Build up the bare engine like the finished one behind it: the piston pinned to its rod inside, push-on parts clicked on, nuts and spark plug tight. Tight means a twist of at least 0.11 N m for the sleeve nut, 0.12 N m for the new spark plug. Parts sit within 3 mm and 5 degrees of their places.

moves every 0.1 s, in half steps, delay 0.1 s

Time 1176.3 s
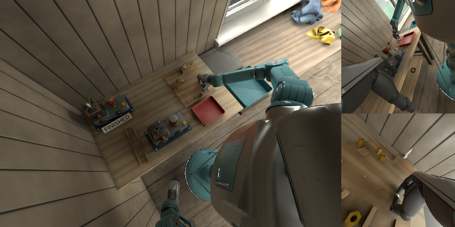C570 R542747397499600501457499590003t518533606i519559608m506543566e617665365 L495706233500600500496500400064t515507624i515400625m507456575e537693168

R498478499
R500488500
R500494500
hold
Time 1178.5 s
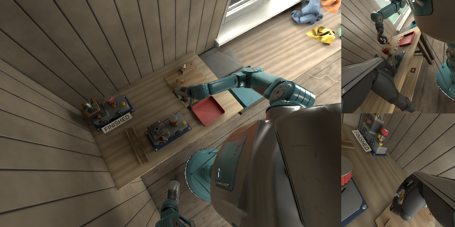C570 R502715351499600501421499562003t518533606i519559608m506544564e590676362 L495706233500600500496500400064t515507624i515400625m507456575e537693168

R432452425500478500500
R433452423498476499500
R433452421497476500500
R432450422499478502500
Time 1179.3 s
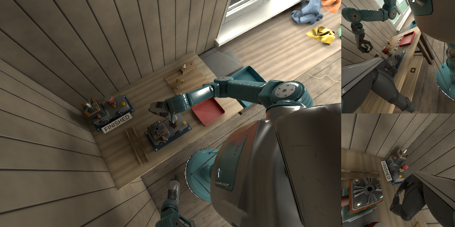C570 R473694319500600501406499533003t518533606i519559608m506544564e553675348 L495706233500600500496500400064t515507624i515400625m507456575e537693168

R451510440500482500500
R469532465
R488540486500496503500e502506494
R498534499t499503499i501495498e510508503
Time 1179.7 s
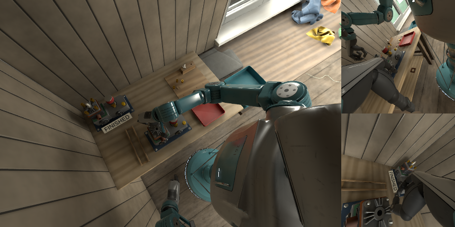C570 R462694307500600501402500522003t518533606i519559608m506544564e543672339 L495706232500600500496500400064t515507624i515400625m507456575e537693168

R500520500
hold
hold
hold
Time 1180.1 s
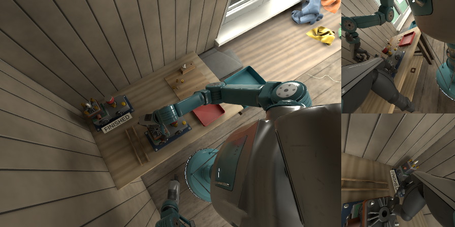C570 R462699306499600500402499521003t517533607i519558608m506544564e545673340 L495706233500600500496500400064t515507624i515400625m507456575e537693168

hold
hold
R500502500
R500504500
R499506502
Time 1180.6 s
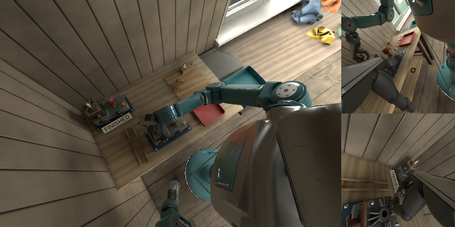C570 R462699306498600500402498521003t517533607i519558608m506544564e545674340 L495706233500600500496500400064t515507624i515400625m507456575e537693168

R499506502
R502508501500500497500
R500510500
R500510500
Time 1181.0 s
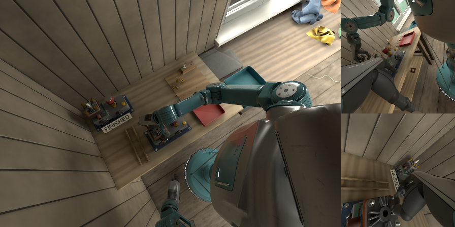C570 R462701307500600500402500521003t517533607i519558608m506544564e545674340 L495706233500600500496500400064t515507624i515400625m507456575e537693168

R500510500
R500510500
R500508500
R500506500
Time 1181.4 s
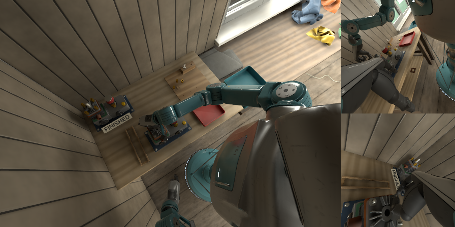C570 R462703306500600500402500521003t517533607i519558608m506544564e546674339 L495706233500600500496500400064t515507624i515400625m507456575e537693168

R500504500
R500504500
R500504500
hold
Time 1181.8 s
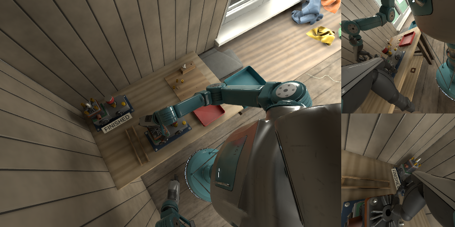C570 R462704306500600500402500521003t517533607i519558608m506544564e546675339 L495706233500600500496500400064t515507624i515400625m507456575e537693168

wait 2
Rt500502499i500498499
Rt500501500i500499500
Rt500499500i500501500
Rt500498500i500502500
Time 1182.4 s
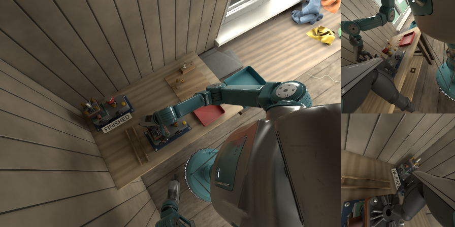C570 R462704306500600500402500521003t517533607i519558608m506544564e546675339 L495706233500600500496500400064t515507624i515400625m507456575e537693168

Rt500497500i500503500
Rt500494500i499508500m500499504
Rt500496500m500500506
Rm500500506
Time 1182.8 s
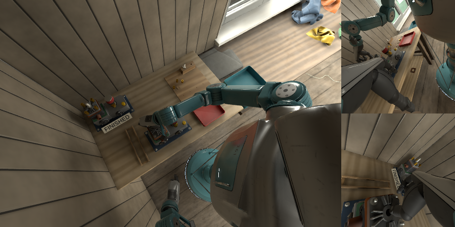C570 R462704306500600500402500521008t517529607i519562608m506544565e546675339 L495706233500600500496500400064t515507624i515400625m507456575e537693168

Rm500500506
Rt500500499
R500492500
R500474500i499500500m500500501
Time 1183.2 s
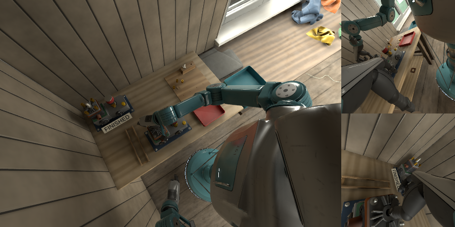C570 R462704306500600500402500521013t518527607i518567608m506544572e546675339 L495706233500600500496500400064t515507624i515400625m507456575e537693168

R500458500m500500501
R500454500
R500460500
R499474502
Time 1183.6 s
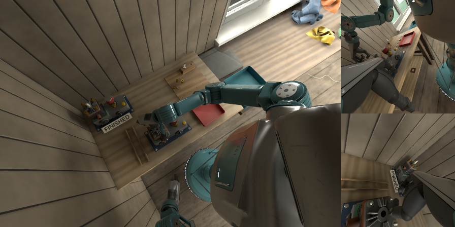C570 R462697306500600500402500521012t518527606i517567608m506543574e544673340 L495706233500600500496500400064t515507624i515400625m507456575e537693168

R500488500
hold
hold
hold
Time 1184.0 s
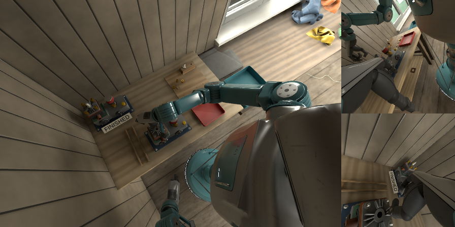C570 R462693307500600500402500521012t518527606i517567608m506543574e543671340 L495706233500600500496500400064t515507624i515400625m507456575e537693168

Rt500499502i500501502m500500501
Rt500493509i499509510m499501511
Rt500480517i501522516m498513533
Rt499469516i502533513m499544547
Rt501470508i505526506m501558538
Rt498479501i506513501m502547518
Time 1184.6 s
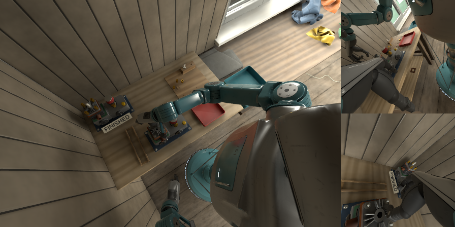C570 R462693307500600500402500521036t518515620i517583622m505548598e543671340 L495706233500600500496500400064t515507624i515400625m507456575e537693168

Rt498490498i505506499m502526502
hold
hold
hold
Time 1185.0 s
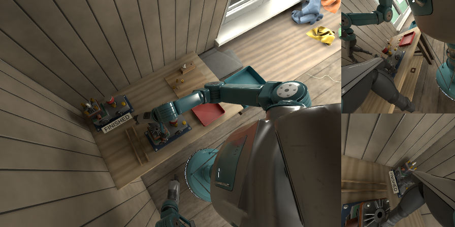C570 R462693307500600500402500521096t516488623i523605624m507605626e543671340 L495706233500600500496500400064t515507624i515400625m507456575e537693168

hold
R506504515500504500500t500511501i500494501m500495500
R514508534502508501500t500516501i500489501m500489500
R524516563500514503500t500516501i500488501m500488500
R534524586500520503500t500513500i500488500m500488500
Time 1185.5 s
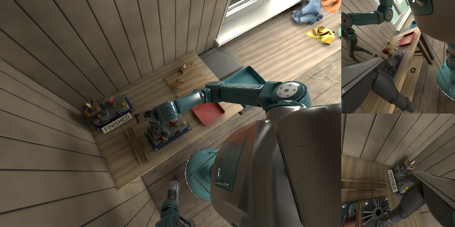C570 R463694308500600500403500523094t516494624i524602625m507603625e545672341 L495706232500600500496500400064t515507624i515400625m507456575e537693168

R539528598502524501500t499514500i500488500m500488500
R540526601502524501500t499514500i500489500m500488500e561504549
R540526601502524501500t500513500i500489500m500488500e561500549
R540526601502524501500t500510500i500488500m500488500
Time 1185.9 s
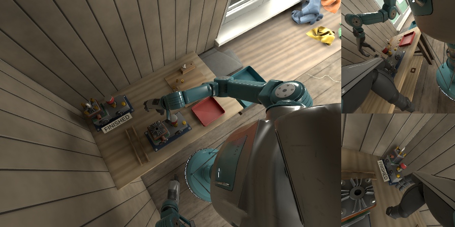C570 R471699329498600501408497539056t515514624i524584626m507585625e557675351 L495706233500600500496500400064t515507624i515400625m507456575e537693168

R541528602502524501500t500507500i500488500m500488500
R538528602503524502500t500502500i500495500m500495500
R540528601503524502500t500502500i500495500m500495500
R540526601502524501500m500498500
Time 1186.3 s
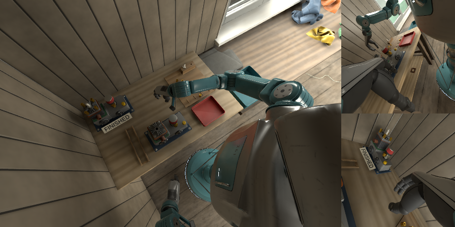C570 R479705350497600503416496554033t515524624i524571626m507572625e569674359 L495706233500600500496500400064t515507624i515400625m507456575e537693168

R541526602502524501500t501505499i500496499m500497499
R540526601502524501500t500501500i500499500m500499500e545484523
R540528601503526502500t500504499i500497499m500497499e541484520
R540528601503526502500t500499500i500501500m500499500
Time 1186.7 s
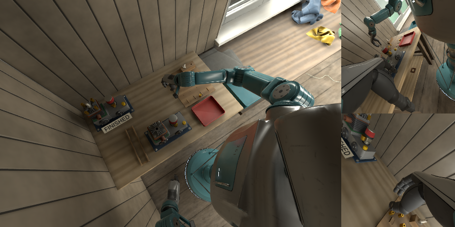C570 R488711372496600504427494568027t515527624i524568625m507569625e580672364 L495706233500600500496500400064t515507624i515400625m507456575e537693168

R540528601502524501500
R538530597500522503500
R532546579502518501500
R522560559502514501500
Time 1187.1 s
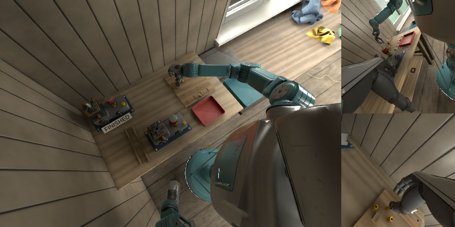C570 R496717393496600506440493580027t515526624i524568625m507568625e587670366 L495706233500600500496500400064t515507624i515400625m507456575e537693168

R512560533502508501500
R506548512502504501500
R502530501
R500516500
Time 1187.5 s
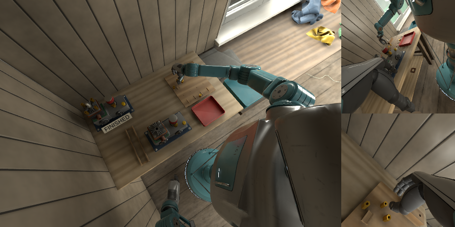C570 R499728401495600507446492584027t515526624i524569625m507568625e587673364 L495706233500600500496500400064t515507624i515400625m507456575e537693168

R500508500
hold
hold
hold
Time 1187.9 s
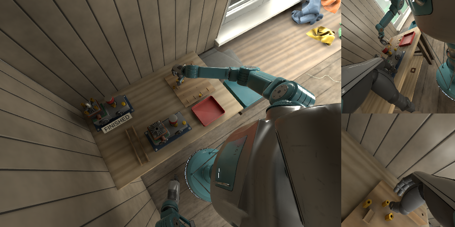C570 R499730401495600507446491584027t515526624i524569625m507568625e586673363 L495706233500600500496500400064t515507624i515400625m507456575e537693168

hold
R500510500
R498520499
R500534497
R500540497502500501500
R501536498
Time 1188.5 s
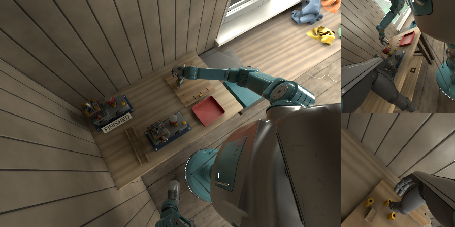C570 R499734401495600507446491584027t515526624i524569625m507568625e586675362 L495706233500600500496500400064t515507624i515400625m507456575e537693168

R500526500
R500516500
R500510500
hold
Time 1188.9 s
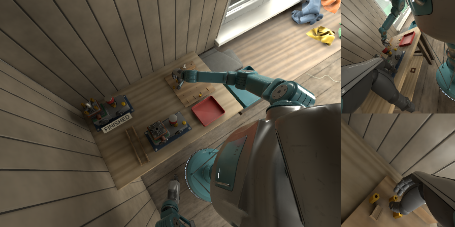C570 R499740401495600508446491584027t515526624i524569625m507568625e584677360 L495706233500600500496500400064t515507624i515400625m507456575e537693168

hold
hold
Rt500503500i500496500m500496500
hold
Rt500503500i500496500m500496500
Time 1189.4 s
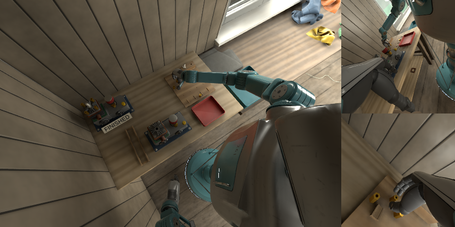C570 R499741401495600508446491584026t515526624i524568625m506567625e584677360 L495706233500600500496500400064t515507624i515400625m507456575e537693168

Rt500503500i500496500m500496500
Ri500496500m500496500
Rt500503500i500496500m500496500
Rt500503500i500496500m500496500
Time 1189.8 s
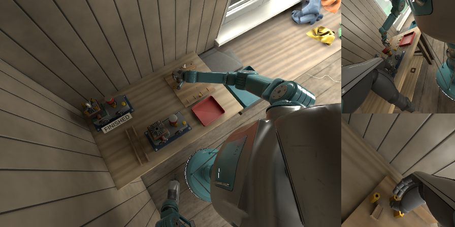C570 R499741401495600508446491584017t515530624i524562625m506562625e584677360 L495706233500600500496500400064t515507624i515400625m507456575e537693168

Ri500496500m500496500
Rt500503500i500496500m500496500
Rt499498500i500496500m500501500
Ri500495500m500501500
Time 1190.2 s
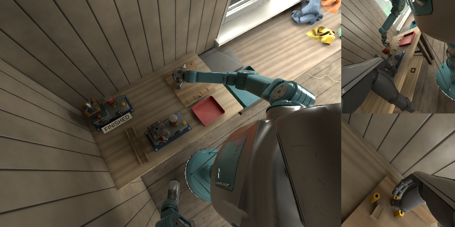C570 R499741401495600508446491584010t516532624i524558625m507558625e584677360 L495706233500600500496500400064t515507624i515400625m507456575e537693168

Ri500495500
Ri500495500
Rt501506499i499499499m500497499
Rt501510498i499498498m500495498
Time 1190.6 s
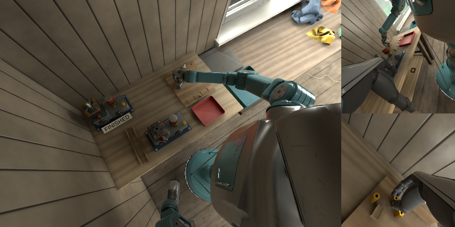C570 R499741401495600508446491584010t515530624i524553626m507559625e584677360 L495706233500600500496500400064t515507624i515400625m507456575e537693168

Rt501508499m500496499
R500492500t500507499i499497499m499496499e501492508
R498476499t500508498i499496499m499495498
R496450489500492500500t500509497
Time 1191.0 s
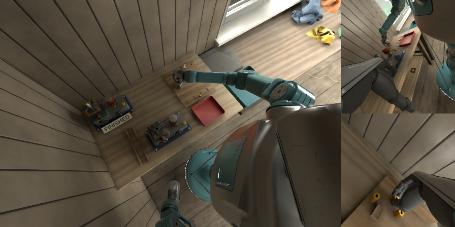C570 R499740401495600508446491584006t515534624i523553625m507558625e585676360 L495706233500600500496500400064t515507624i515400625m507456575e537693168

R492428468500478500500t500510497i499495498m500493497
R485422445500460500500t500510497i499495498
R478434421500444500500t500512496i499494498
R475448406498434499500t500514496i499494498m499492497
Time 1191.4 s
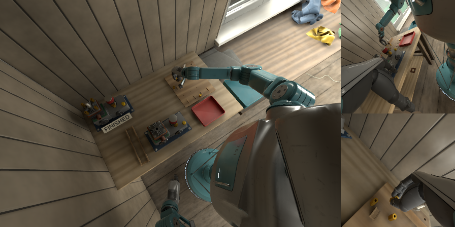C570 R497727394493600507434490574005t515534624i523552625m506557625e589672365 L495706233500600500496500400064t515507624i515400625m507456575e537693168

R475454400498430499500t500514495m499492496
R472452401500428500500
R472452401500428500500m500491496
R471452402500430500500
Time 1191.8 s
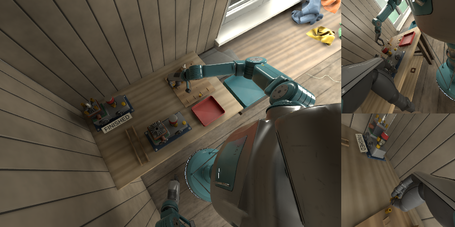C570 R492717374492600504407491535004t515535624i523551625m506557625e592665370 L495706233500600500496500400064t515507624i515400625m507456575e537693168

R472454401497430500500
R472452401497428500500
R471452402499428502500
R469452401499430502500
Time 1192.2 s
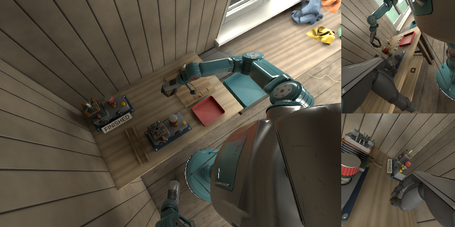C570 R486707354491600499402491485004t515535624i524551625m507557625e585661373 L495706233500600500496500400064t515507624i515400625m507456575e537693168

R469452401498430499500
R471452402498430499500
R472452401500430500500
R472454401500430500500
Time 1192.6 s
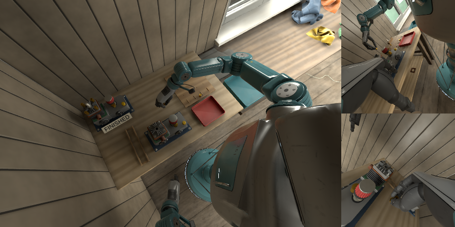C570 R480697333493600494421491439004t515535624i524551625m507557625e570659370 L495706233500600500496500400064t515507624i515400625m507456575e537693168

R471454402500430500500
R471454402500430500500
R472452401500430500500
R475470406500434500500
